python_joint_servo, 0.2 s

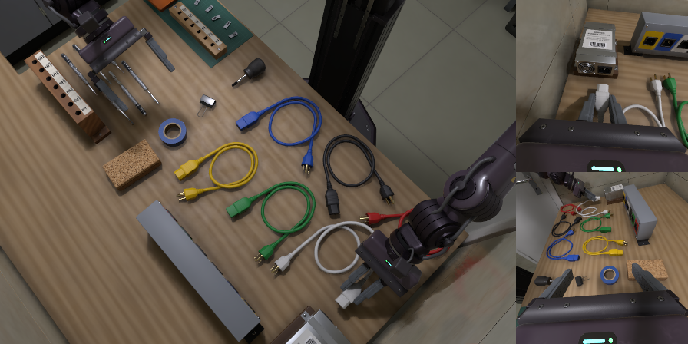R joints 42 68 -80 91 -33 32 -147, 413 -215 149, 9 79 -61, 98 -20 -10, 110. L joints -14 40 -15 83 -10 -9 -144, 484 343 43, 73 -14 -66, -20 -98 0, 24. Torso joints 946. Camera 621 215 880, -25 -19 -95, -59 81 0
right.servo_j([0.731, 1.185, -1.403, 1.581, -0.575, 0.555, -2.568])
right.gripper.move(0.110)
left.servo_j([-0.249, 0.691, -0.258, 1.454, -0.173, -0.153, -2.512])
left.gripper.move(0.024)
torso.move(0.946)

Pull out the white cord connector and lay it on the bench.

right.servo_j([0.733, 1.184, -1.403, 1.579, -0.577, 0.555, -2.568])
left.servo_j([-0.244, 0.677, -0.276, 1.413, -0.156, -0.121, -2.528])
left.gripper.move(0.000)
